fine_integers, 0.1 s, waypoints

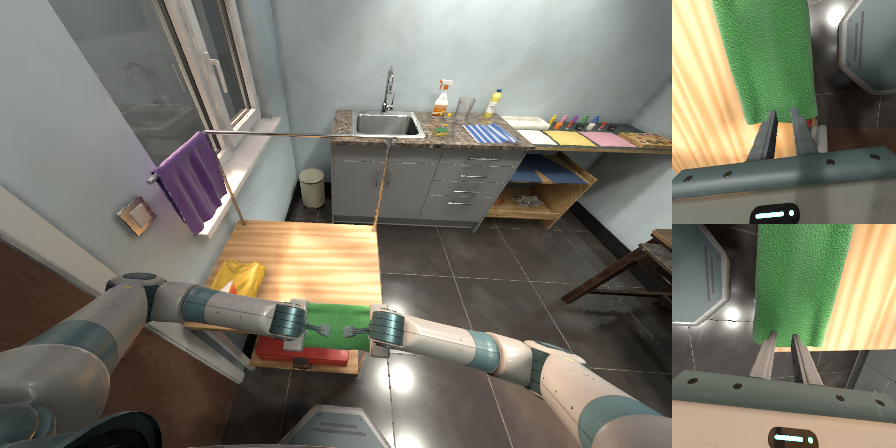R 418 -94 855, 30 0 -95, 95 -1 30, 25. L 418 132 854, 30 0 -95, -95 0 -30, 23. Base. Head 4 45. Camera 148 7 1628, 70 5 -71, 7 -100 0
41819,-9391,85491,20670,20539,3164,2504,41802,13249,85383,-20592,20590,-3132,2287,0,0,0,710,7855

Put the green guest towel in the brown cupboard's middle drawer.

41032,-9434,85831,20648,20522,3200,2504,41026,13198,85742,-20509,20562,-3179,2287,-6432,-223,-23,710,8008
